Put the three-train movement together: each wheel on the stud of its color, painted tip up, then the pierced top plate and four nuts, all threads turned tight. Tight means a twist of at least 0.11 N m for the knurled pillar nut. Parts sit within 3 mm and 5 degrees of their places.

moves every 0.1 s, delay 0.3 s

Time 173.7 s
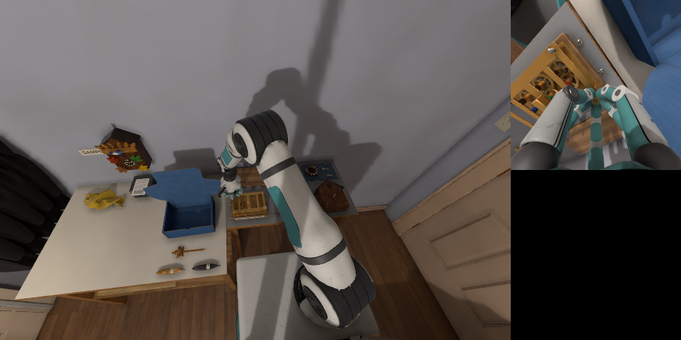C552 R470717380500600500501500600012t500486647i513496646m509511647r493512647l487495646e502573328

hold
hold
hold
Rt500505497i494501497m494495496r504494496l506503496
R502499499501497500500t500501500i499500500m500499500r501500500l501500500
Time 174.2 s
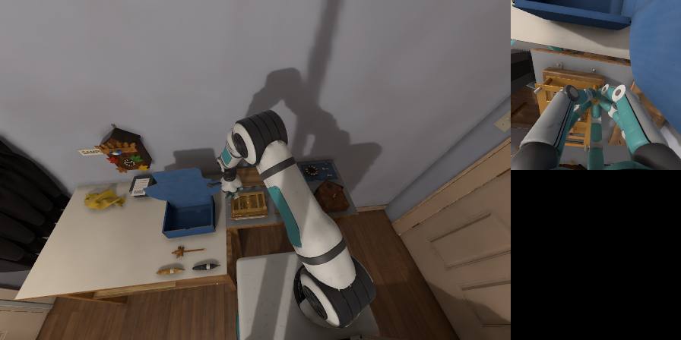C552 R470717380500600500562500578012t500486647i513496646m509511647r492512647l486495647e502573329

R502499499501492500500t500499500i501500500m500501500r500501500l499500500
R501499499500486500500m500501500r499501500
R501499499500471500500t500499499i501500499m500501499l499500499
R501499499500456500500m501501499r499501499l499500499
R501499499500450500500t500496500i503498500m503503500r498504500l496499500
R501499499500448500500t500496499i504498499
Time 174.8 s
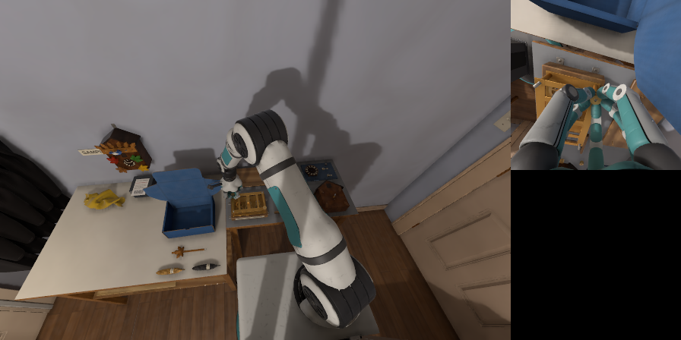C552 R470717380500600500549500587016t500484647i515496646m510512648r491513647l485494647e502573328

R502499499500448500500t500497500i503499500m502503500r498503500
R502499499500448500500t500499500r499501500l499500500
R501498499500448500500i499500501m500501500r499500500
R501498499500448500500t500501500i499500501m499501500
R501499499500448500500
